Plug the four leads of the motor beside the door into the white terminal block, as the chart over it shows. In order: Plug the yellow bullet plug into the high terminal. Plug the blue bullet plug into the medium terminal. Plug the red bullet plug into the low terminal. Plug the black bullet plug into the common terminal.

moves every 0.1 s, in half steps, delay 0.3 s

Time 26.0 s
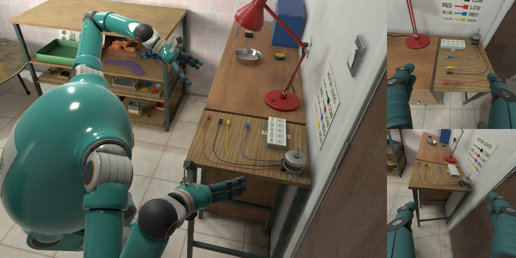C540 R514642373550543575586465463126t500425646i512574647m488574647e454681307 L500642510581555478475497403126t500575645i512426647m488426647e394619568

hold
B500501500
B499504502
B498509504
B497514505
B496518507
B495521509
B494525510
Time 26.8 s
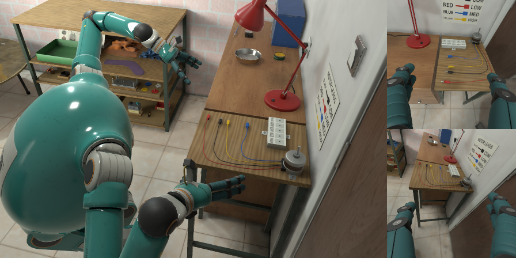C540 R514642375549543576586465463126t500425646i512574647m488574647e453681309 L499642512581555478475497403126t500575645i512426647m488426647e392619570

B493528511
B492531512
B492533513
B492535514
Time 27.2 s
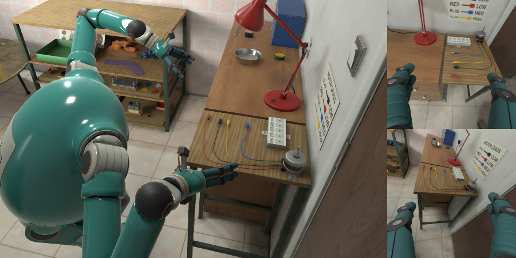C540 R510642386547543577587465466126t500425646i512574647m488574647e451681318 L491642522581555480478497403126t500575645i512426647m488426647e383619577

B491536514
B491537515
B491537515
B491537515
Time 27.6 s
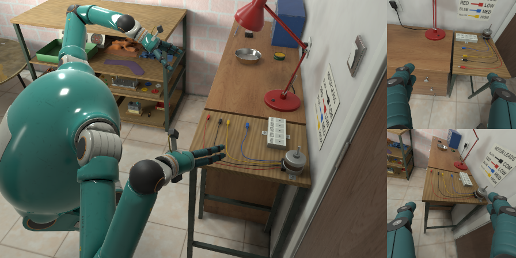C540 R503642402544543579589465469126t500425646i512574647m488574647e447681332 L479642537582555483482497402126t500575645i512426647m488426647e369619588

B491536514
B491534514
B492532513
B493530512
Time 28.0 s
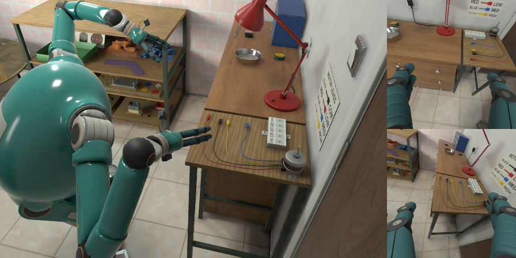C540 R494642420541543580590465473126t500425646i512574647m488574647e441681347 L464642554583555487486497401126t500575645i512426647m488426647e351619600

B494528511
B494524510
B495520508
B496517507
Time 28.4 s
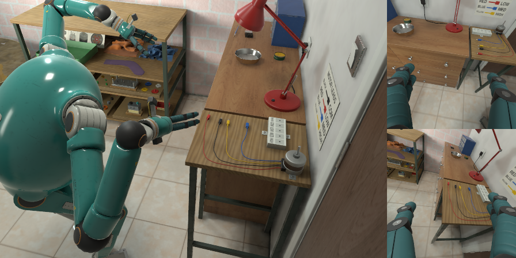C540 R485642435537543582591465477126t500425646i512574647m488574647e436681361 L450642568583555490490497401126t500575645i512426647m488426647e336619609

B497513505
B498508503
B499504501
hold
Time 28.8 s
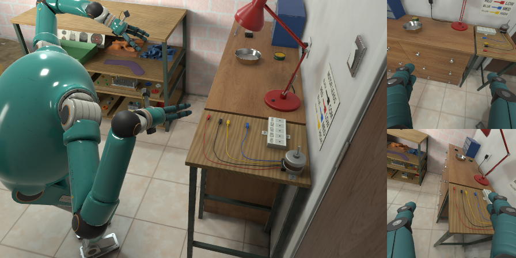C540 R479642445535543583591465479126t500425646i512574647m488574647e432681369 L440642577583555493493497400126t500575645i512426647m488426647e325619615

hold
hold
hold
R520508519495488491500t500506500i500494500m500494500
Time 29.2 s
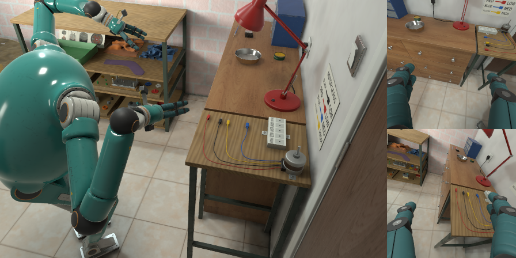C540 R478642448535543583592465480126t500425646i512574647m488574647e431681371 L438642579583555493494497400126t500575645i512426647m488426647e323619617

R541518536490476483500t500512500i500488500m500488500
R550520542489472478500t500511500i500489500m500489500
R548520541489472478500t500509499i500490499m500490499
R546520541489472480500t500507500i500489500m500489500
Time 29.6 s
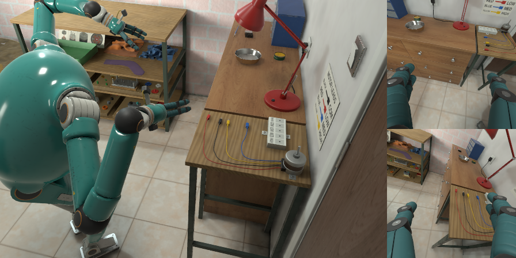C540 R481643450531544584591461487124t500429646i512570647m488570647e433681372 L438642579583555493494497400126t500575645i512426647m488426647e323619617

R544520540489472480500t500506500i500489500m500489500
R543518537489472480500t500506500i500488500m500488500
R541518536489472480500t500507500i500489500m500489500
R539518536489472480500t500507500i500489500m500489500
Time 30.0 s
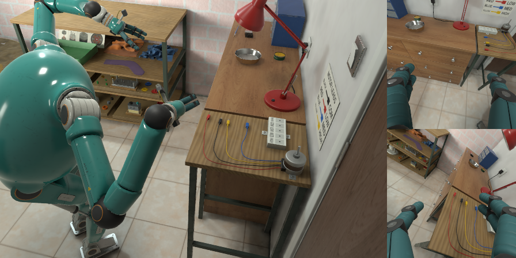C540 R491648460520547586584447510098t500441646i512555647m488555647e444678375 L438642579583555493494497400126t500575645i512426647m488426647e323619617

R540518534487470479500t500508500i500488500m500488500
R538518533487472479500t500508500i500488500m500488500
R536518532489472480500t500509500i500488500m500488500
R535516532489472480500t500509500i500488500m500488500
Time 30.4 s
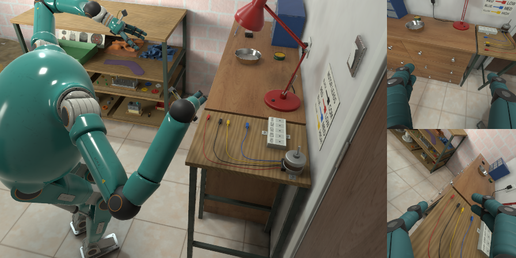C540 R500652468508553584571437532076t500449646i512542647m488542647e455672379 L438642579583555493494497400126t500575645i512426647m488426647e323619617

R535516532489472480500t500509500i500488500m500488500
R533516531489470480500t500512500i500489500m500489500
R532516528488470482500t500512500i500494500m500494500
R530516527488472482500t500512500i500496500m500496500
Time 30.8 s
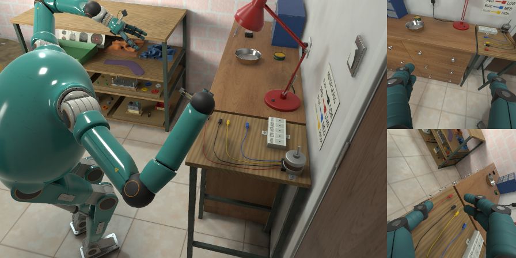C540 R508656475499560580551432552052t500459646i512528647m488528647e464664383 L438642579583555493494497400126t500575645i512426647m488426647e323619617

R528516527489472480500t500513500
R528516527488470482500t500507498i500493498m500493498
R526514526488470482500t500503500i500499500m500499500
R526514526488470482500t500502500
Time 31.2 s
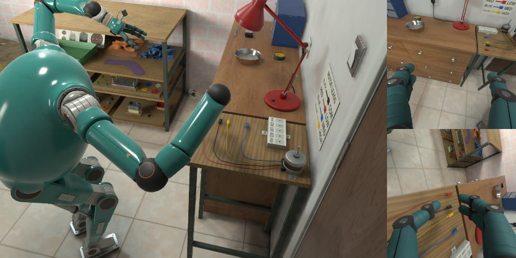C540 R515660481490568573528432568030t500473646i512520647m488520647e473655390 L438642579583555493494497400126t500575645i512426647m488426647e323619617

R525516523488470482500
R523514523491472481500i500501500m500501500
R521512522491472481500
R519514521488470482500
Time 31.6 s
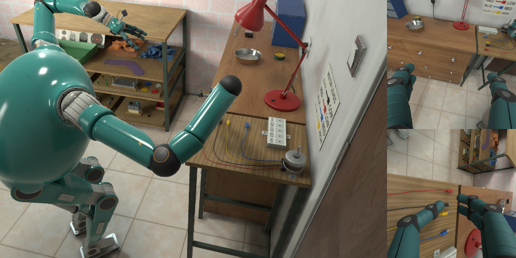C540 R521663486484576563502437577022t500479646i512518647m488518647e482651400 L438642579583555493494497400126t500575645i512426647m488426647e323619617

R519514521488470482500
R520512519488470482500
R518512518488470482500
R517512518490470483500
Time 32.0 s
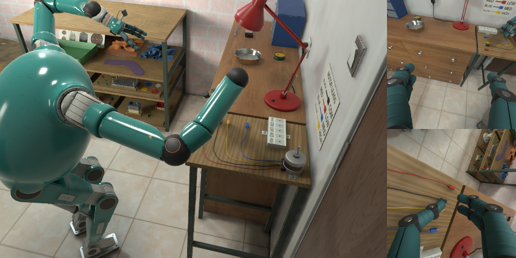C540 R525666491482583552475445580021t500480646i512518647m488518647e488652411 L438642579583555493494497400126t500575645i512426647m488426647e323619617

R515514515490470483500e512486533
R514514514490470483500e509480525
R512512513490470483500e510482528
R512512513490470483500
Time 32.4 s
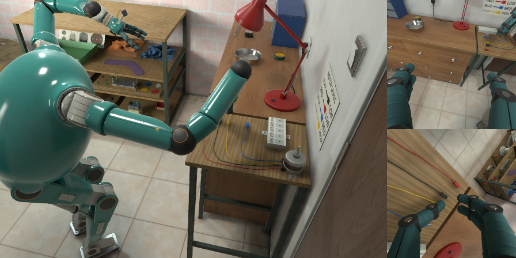C540 R529669494482590541451456575021t500480646i512518647m488518647e493651422 L438642579583555493494497400126t500575645i512426647m488426647e323619617

R512512513490468483500e507484525
R510512513490468483500e505480519
R511510511491470481500e504486517
R509510510491470481500
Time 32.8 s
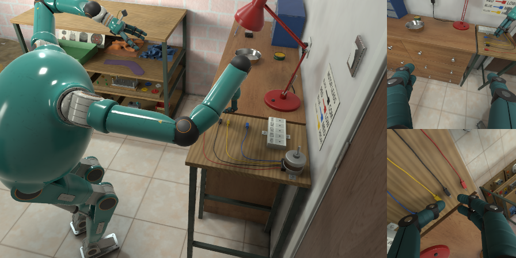C540 R532673497486595529429470564021t500480646i512518647m488518647e495648428 L438642579583555493494497400126t500575645i512426647m488426647e323619617

R507512509490470483500
R505512509490470483500
R506512507490470483500
R506512507492470484500
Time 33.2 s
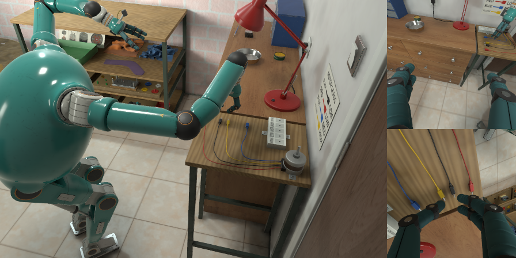C540 R534675499494598519413485547021t500480646i512518647m488518647e496645432 L438642579583555493494497400126t500575645i512426647m488426647e323618617

R504512506492470484500
R504520506494478489500
R504524506496488494500
R503518503499494497500
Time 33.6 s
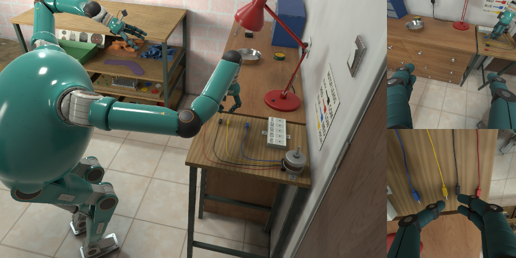C540 R536678500503599512403500526021t500480646i512518647m488518647e496645434 L438642579583555493494497400126t500575645i512426647m488426647e323619617

R502508501
hold
hold
R511512494
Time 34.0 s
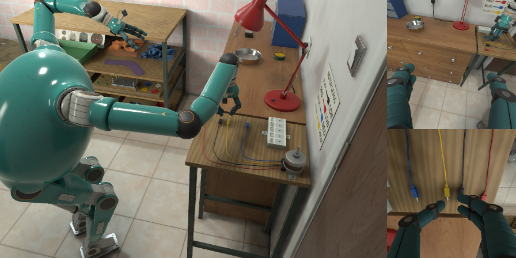C540 R537682501507599509402505517021t500480646i512518647m488518647e496646435 L438642579583555493494497400126t500575645i512426647m488426647e323619617

R518526488
R515530489501500498500
R509528495
R504524500
